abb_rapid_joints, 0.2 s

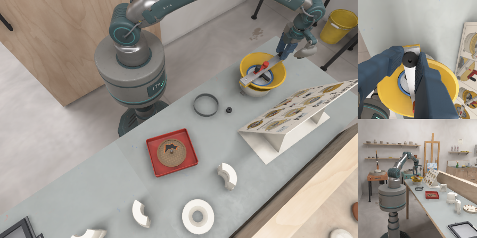R joints -34 54 60 0 65 165, 624 398 145, 0 1 -100, 75 -66 0, 26. Torso joints 258. Base. Camera 640 -478 928, -26 36 -90, 82 58 0
MoveAbsJ [-33.7,53.7,60.2,0.3,65.4,164.6], vmax, fine, tool0;
g_MoveTo 25.7;
Set_torso [258.2];
Set_base [0.0,0.0,0.0];

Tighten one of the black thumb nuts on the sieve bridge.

MoveAbsJ [-33.7,53.4,60.6,0.2,65.3,167.1], vmax, fine, tool0;
g_MoveTo 35.9;
Set_base [0.1,0.0,0.0];
